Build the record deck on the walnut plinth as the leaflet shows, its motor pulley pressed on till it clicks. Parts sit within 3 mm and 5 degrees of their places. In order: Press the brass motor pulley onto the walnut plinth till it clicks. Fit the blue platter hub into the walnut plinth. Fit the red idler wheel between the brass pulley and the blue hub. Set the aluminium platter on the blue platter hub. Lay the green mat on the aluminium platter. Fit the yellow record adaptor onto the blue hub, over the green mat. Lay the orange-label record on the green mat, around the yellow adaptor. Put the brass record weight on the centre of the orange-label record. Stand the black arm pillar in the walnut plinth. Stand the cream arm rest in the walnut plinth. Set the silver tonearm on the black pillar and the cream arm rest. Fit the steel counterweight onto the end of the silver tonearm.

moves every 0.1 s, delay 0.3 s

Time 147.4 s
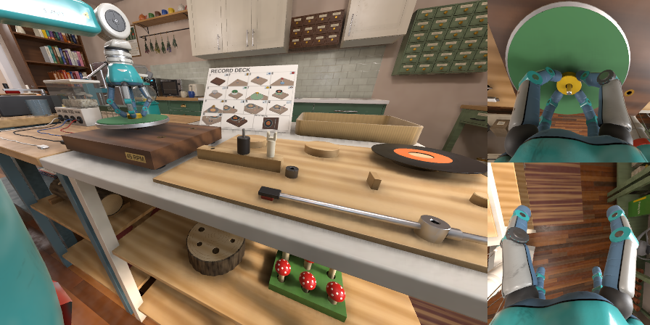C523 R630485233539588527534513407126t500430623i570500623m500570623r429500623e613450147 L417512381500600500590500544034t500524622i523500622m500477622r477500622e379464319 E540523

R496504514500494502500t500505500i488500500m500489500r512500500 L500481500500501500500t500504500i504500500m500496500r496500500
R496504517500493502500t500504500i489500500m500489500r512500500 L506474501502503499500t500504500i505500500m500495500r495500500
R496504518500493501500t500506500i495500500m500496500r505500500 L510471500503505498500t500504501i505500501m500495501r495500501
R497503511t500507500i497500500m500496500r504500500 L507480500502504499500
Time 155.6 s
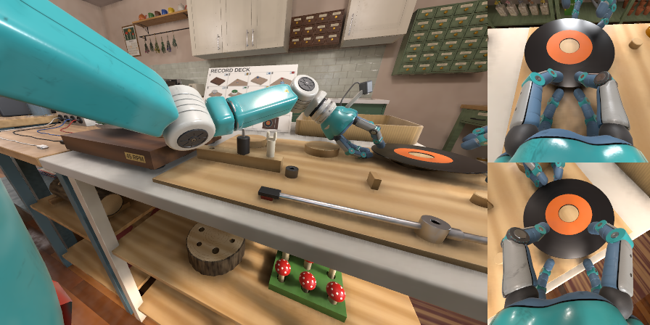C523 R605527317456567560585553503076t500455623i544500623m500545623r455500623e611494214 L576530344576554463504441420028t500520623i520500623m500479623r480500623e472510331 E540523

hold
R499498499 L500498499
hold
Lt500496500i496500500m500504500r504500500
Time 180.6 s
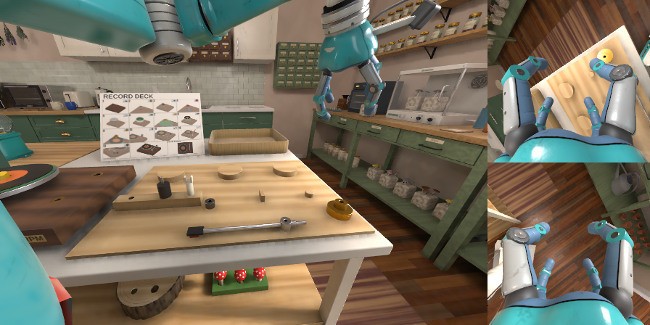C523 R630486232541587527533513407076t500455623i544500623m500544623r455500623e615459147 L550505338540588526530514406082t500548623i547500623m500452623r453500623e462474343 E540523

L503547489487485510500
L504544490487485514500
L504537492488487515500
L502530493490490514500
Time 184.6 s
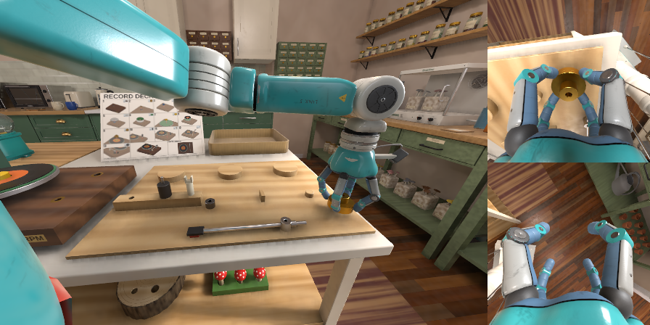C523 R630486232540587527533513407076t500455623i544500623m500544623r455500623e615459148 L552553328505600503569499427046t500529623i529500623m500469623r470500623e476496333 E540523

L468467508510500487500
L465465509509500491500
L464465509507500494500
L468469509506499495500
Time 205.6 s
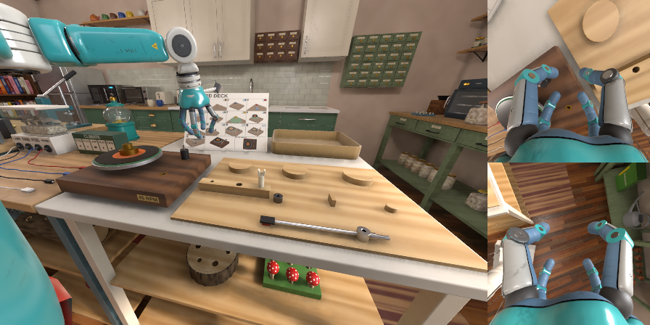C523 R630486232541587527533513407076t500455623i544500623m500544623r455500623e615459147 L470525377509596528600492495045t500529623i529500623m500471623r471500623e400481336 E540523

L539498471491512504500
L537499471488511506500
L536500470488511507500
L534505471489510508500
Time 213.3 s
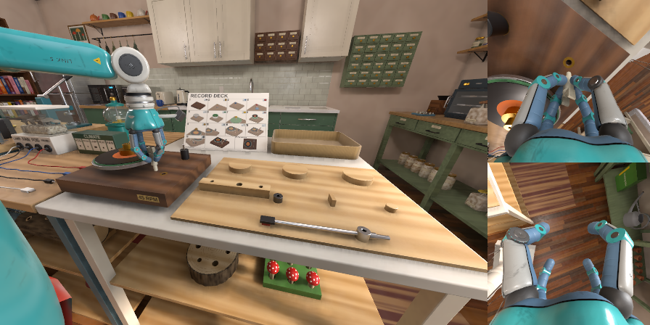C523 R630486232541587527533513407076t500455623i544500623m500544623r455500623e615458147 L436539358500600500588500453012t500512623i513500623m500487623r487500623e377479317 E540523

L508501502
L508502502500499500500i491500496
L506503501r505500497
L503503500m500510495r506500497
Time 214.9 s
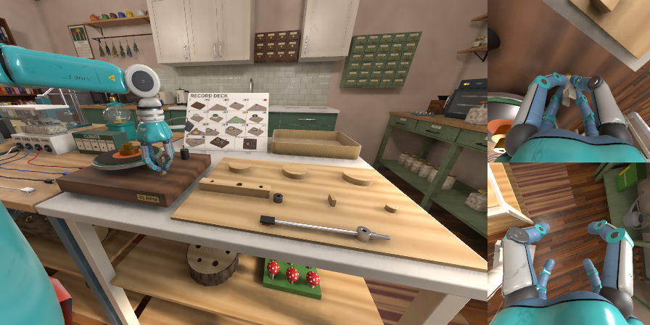C523 R630486232541587527533513407076t500455623i544500623m500544623r455500623e615458147 L441547359500600500590500456011t500512623i512500623m500487623r487500623e380485320 E540523

Lt500494497i491500496m500509496
Lt500497499i496500498m500504498r502500499
Lt500501500i501500500m500499500r499500500
Lt500502500i502500500m500498500r498500500
Lt500503500i503500500m500497500r497500500
Lt500504500i504500500m500496500r496500500
Lt500511500i510500500m500490500r490500500
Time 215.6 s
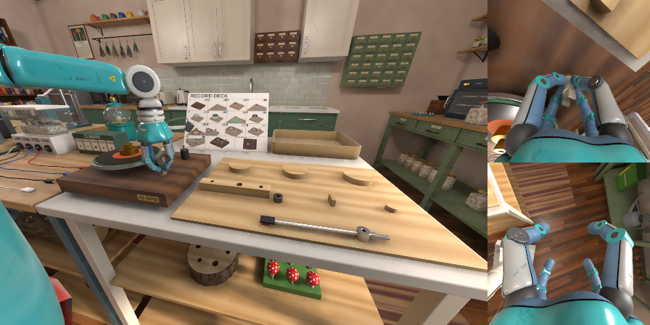C523 R630486232541587527533513407076t500455623i544500623m500544623r455500623e615458147 L441547359500600500590500456014t500513623i513500623m500486623r486500623e380485320 E540523

Lt500517500i517500500m500483500r482500500
Lm500486500r486500500
hold
Lt500503500
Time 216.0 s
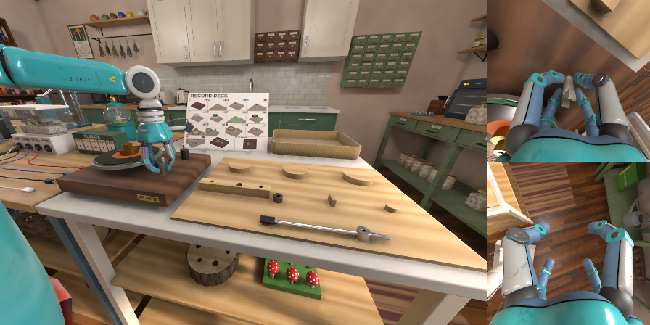C523 R630486232541587527533513407076t500455623i544500623m500544623r455500623e615458147 L441547359500600500590500456034t500524623i523500623m500477623r477500623e380485320 E540523

hold
hold
L499498499
L499497499
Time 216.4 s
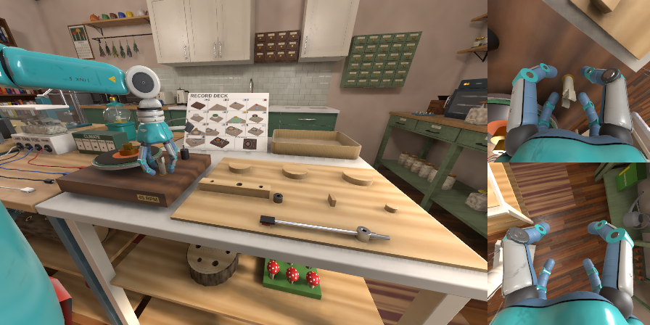C523 R630486232541587527533513407076t500455623i544500623m500544623r455500623e615458147 L441547359500600500590500456051t500532623i532500623m500468623r468500623e380485320 E540523

L500496500
L500494500
L500489500
L499483499
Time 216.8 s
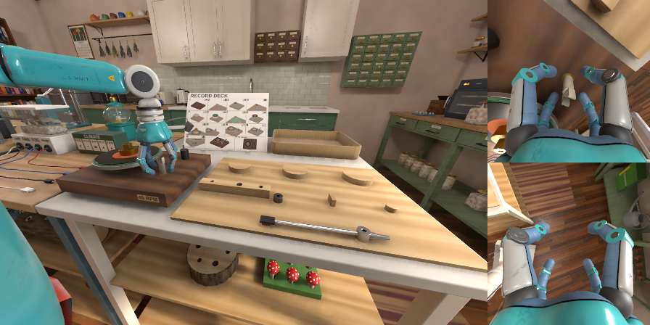C523 R630486232541587527533513407076t500455623i544500623m500544623r455500623e615458147 L440547359500600500590500456052t500532623i532500623m500468623r468500623e380485320 E540523

L500474499501501500500
L503467499502501500500
L517467499504503500500
L534473498508505499500
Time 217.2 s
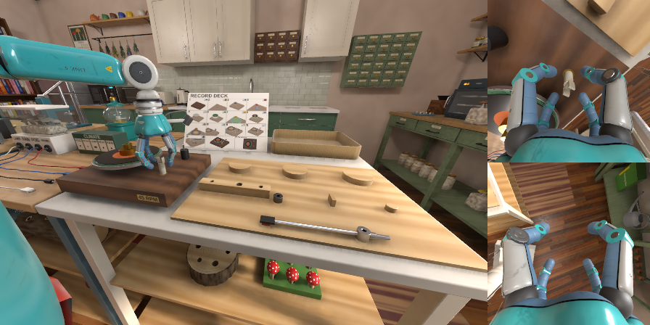C523 R630486232541587527533513407076t500455623i544500623m500544623r455500623e615458147 L441541359500600500590500456052t500532623i532500623m500468623r468500623e380482320 E540523

L545483498510506498500
L550492498512506497500
L552498496513506495500
L552500494514506493500
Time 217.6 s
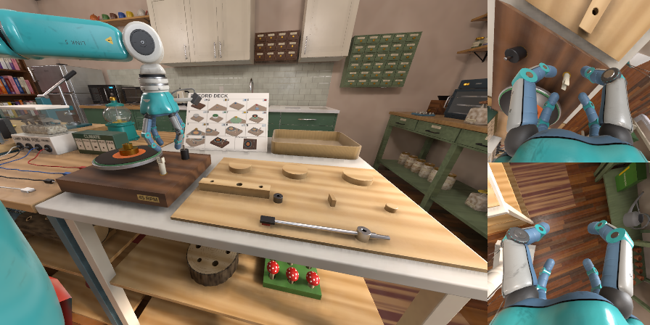C523 R630486232541587527533513407076t500455623i544500623m500544623r455500623e615458147 L454528358502599511586504450052t500532623i532500623m500468623r468500623e385478326 E540523

L552501492514507491500
L550502490513507490500e531529511
L549502487511507491500e533530509
Re501503501 L549502485507507492500
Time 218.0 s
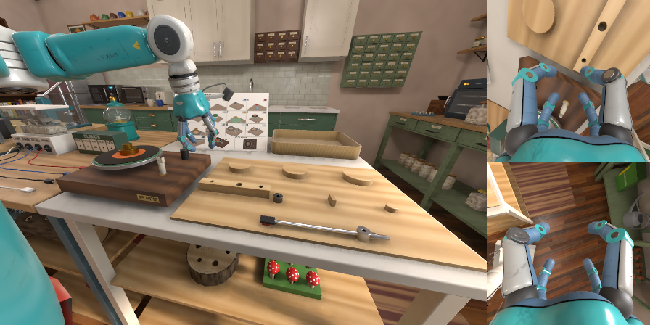C523 R630486232541587527533513407076t500455623i544500623m500544623r455500623e615458147 L477528356514594530582506443052t500532623i532500623m500468623r468500623e399490334 E540523

L549501482503507493500
L547501480500507495500
L546501478499507496500
L545502476498507497500
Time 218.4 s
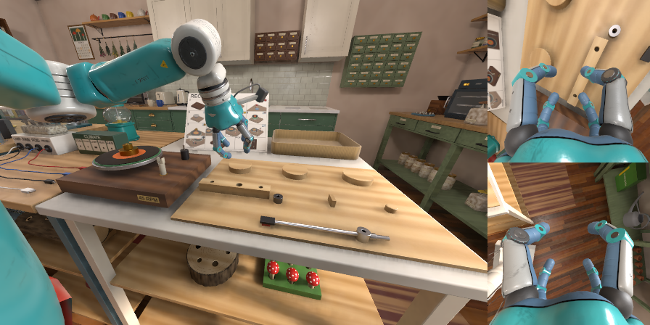C523 R630486232541587527533513407076t500455623i544500623m500544623r455500623e615459147 L499530349528588538576503435052t500532623i532500623m500468623r468500623e415502338 E540523

L544502474496507499500
L544501472494507502500
L543501471492507506500
L543502470491507509500
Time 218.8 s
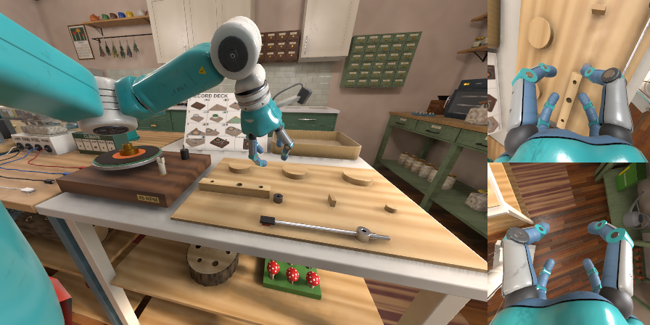C523 R630486232541587527533513407076t500455623i544500623m500544623r455500623e615459147 L517531340535588532570499428052t500532623i532500623m500468623r468500623e430506339 E540523

L541502468490507511500e558489493
L539503466491507513500e556481492
L537507467492506513500e553478489
L534513469493505513500
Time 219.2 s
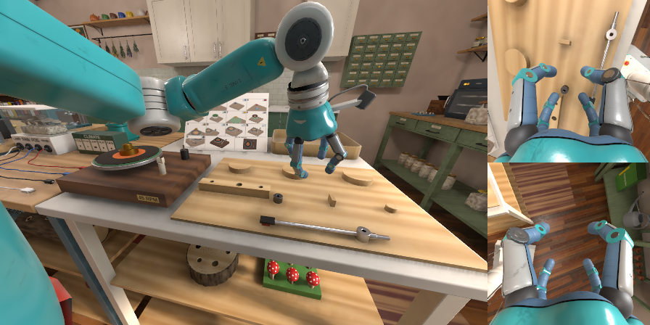C523 R630486232541587527533513407076t500455623i544500623m500544623r455500623e615459147 L538533325526595515562496421052t500532623i532500623m500468623r468500623e460505337 E540523

L526519477494505512500
L516524485495505509500
L507522493497503506500
L502517498499501503500
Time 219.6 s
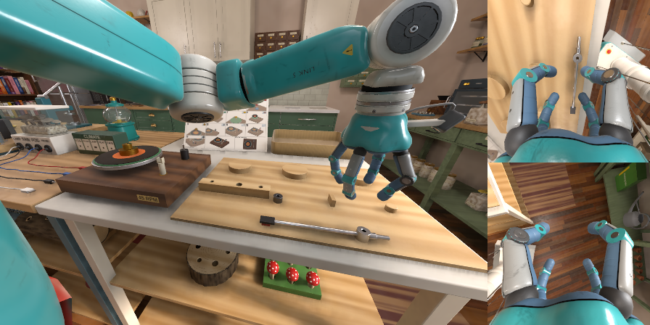C523 R630486232541587527533513407076t500455623i544500623m500544623r455500623e615459148 L552540312506600503555499417052t500532623i532500623m500468623r468500623e481499329 E540523

L500509499
L499503500500500500500
hold
hold
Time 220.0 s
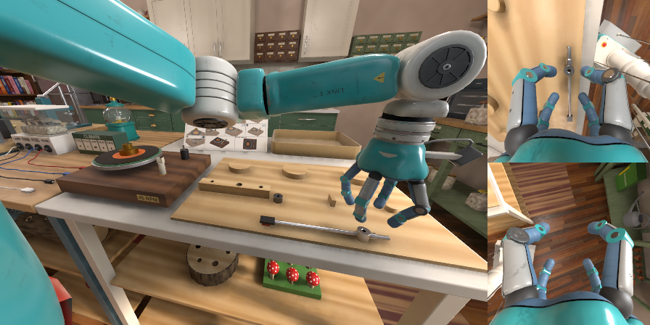C523 R630486232541587527533513407076t500455623i544500623m500544623r455500623e615459147 L554547310500600500553500415052t500532623i532500623m500468623r468500623e485501325 E540523

L500503499t500497500i498500500m500503500r502500501
L501508499t500494500i495500500m500505500r504500501
L502512499m500505500r504500500
L502514499t500494500i495500500m500505500r506500500
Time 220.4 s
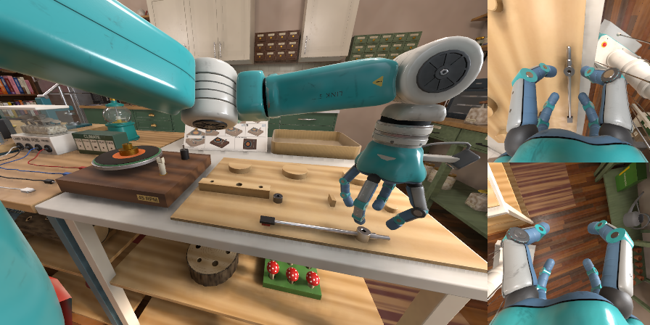C523 R630486232541587527533513407076t500455623i544500623m500544623r455500623e615459147 L554549310500600500553500415051t500532623i532500623m500468623r468500623e485501325 E540523

L501514499i495500500m500505500r506500500
L499512499i499500500m500502500r502500500
L499509499t500494498i493500498m500508498r507500498
L500505500t500500499i498500500m500502500r501500500
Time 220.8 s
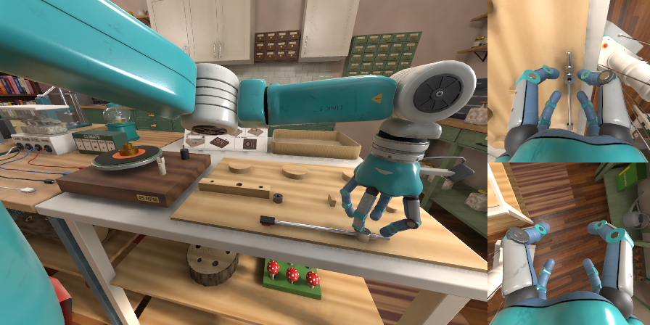C523 R630486232541587527533513407076t500455623i544500623m500544623r455500623e615459147 L555554310500600500553500415039t500525623i527500623m500473623r473500623e485503324 E540523

L500502500t500501500
Lm500498501
hold
hold
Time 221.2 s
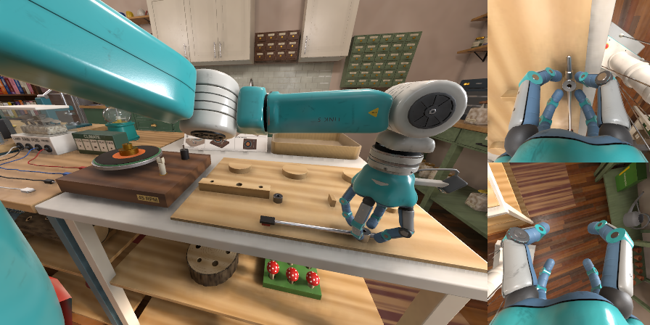C523 R630486232541587527533513407076t500455623i544500623m500544623r455500623e615459147 L555558310500600500553500415032t500523622i523500623m500478623r477500623e485505323 E540523

Lt500492500i492500500m500509500r509500500
Lt500497500i498500500m500503499r503500499
Lt500494498i491500497m500510496r510500496
Lt500495500i495500500m500506500r506500500
Lt500496501i497500501m500503501r503500501
Lt500501500i499500500m500499500r499500500
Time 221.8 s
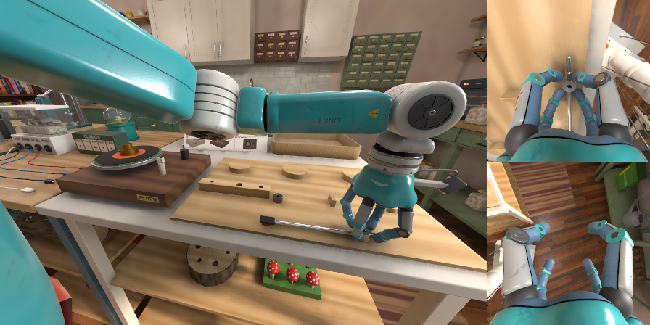C523 R630486232541587527533513407076t500455623i544500623m500544623r455500623e615459147 L555558310500600500553500415024t500519623i520500623m500481623r481500623e485505323 E540523

Lt500495496i492500495m500508495r508500495
Lt500490494i485500491m500516491r515500491
L499495499t500488494i484500491m500517491r517500491
L499486499m500515491r516500491
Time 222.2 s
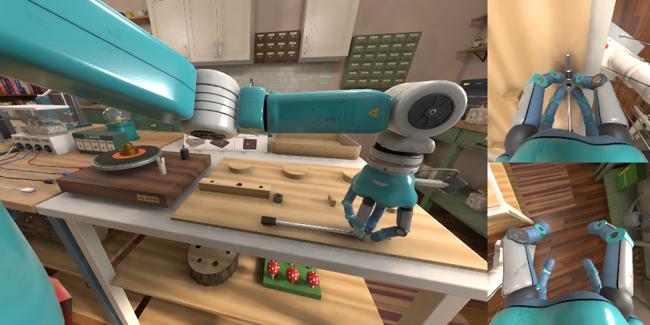C523 R630486232541587527533513407076t500455623i544500623m500544623r455500623e615459148 L555558310500600500553500415020t500517624i517500623m500484623r483500623e485505323 E540523

L499478500500496498500r515500492
L498472502501489495500
L494469505502482493500t500492496i487500494m500511495r512500494e487498510
L490467510503477490500i492500496
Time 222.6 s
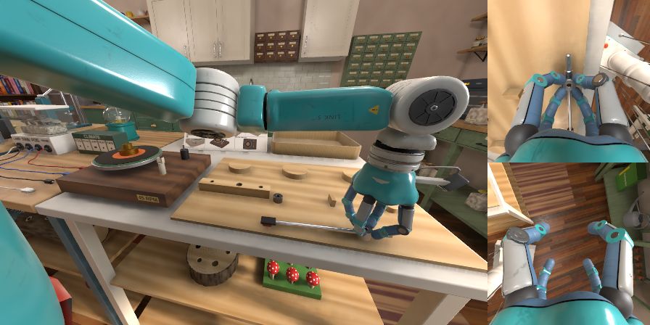C523 R630486232541587527533513407076t500455623i544500623m500544623r455500623e615459147 L555555310500600500554500416017t500516622i515500621m500486621r486500621e484503324 E540523

L486470515502476488500t500505505i507500506m500492506r493500506
L489482511501485492500t500505503i504500503m500495503r495500503
Lt500505503i506500504m500493504r494500504
Lt500499500i499500500m500500501r501500500
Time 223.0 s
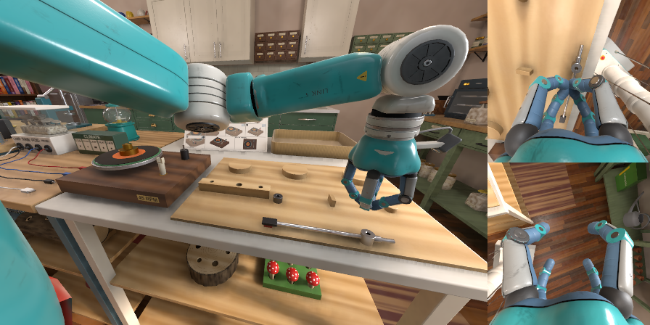C523 R630486232540587527533513407076t500455623i544500623m500544623r455500623e615459147 L553543312510599504572495431001t500508619i507500618m500494618r493500618e479503328 E540523

L500499499500500500500t500504501i505500501m500495502r495500501
L500499499500501500500t500512501i513500501m500488501r487500501
L500501498500503501500t500520501i521500501m500480501r479500501
L502503495501506502500
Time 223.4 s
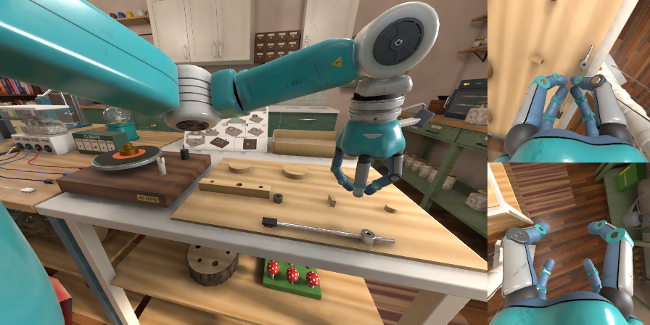C523 R630486232540587527533513407076t500455623i544500623m500544623r455500623e615459147 L551539315517598507580490441012t500513622i512500622m500487622r488500622e475503331 E540523

L504505493501508502500
L505506492500511503500
L505508491500513504500
L505509491500513505500
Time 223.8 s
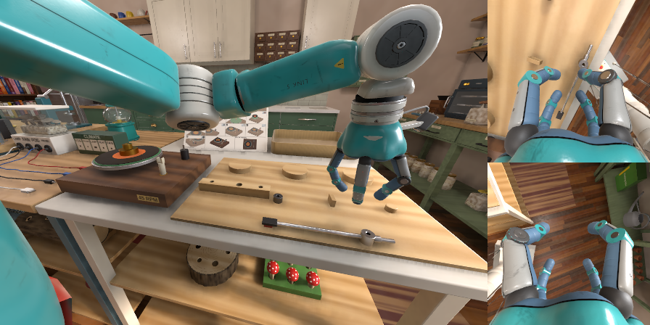C523 R630486232541587527533513407076t500455623i544500623m500544623r455500623e615459147 L551540314516599507577492437044t500530623i528500623m500472623r472500623e476503331 E540523

L505508491499513507500
L505506492498511507500
L504505493498509506500
L502504495499506505500
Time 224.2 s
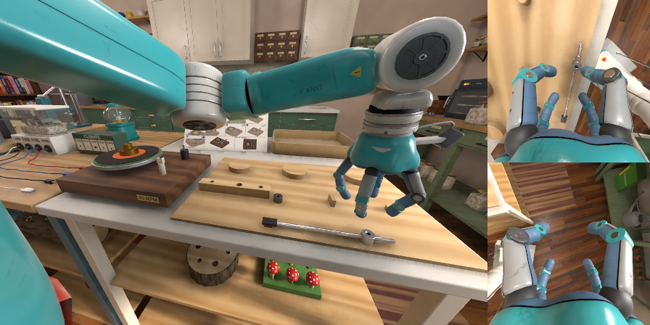C523 R630486232541587527533513407076t500455623i544500623m500544623r455500623e615459147 L554545310509599504563497423052t500533623i533500623m500468623r467500623e482501327 E540523

L502502496499505503500
hold
hold
L499499499500500500500
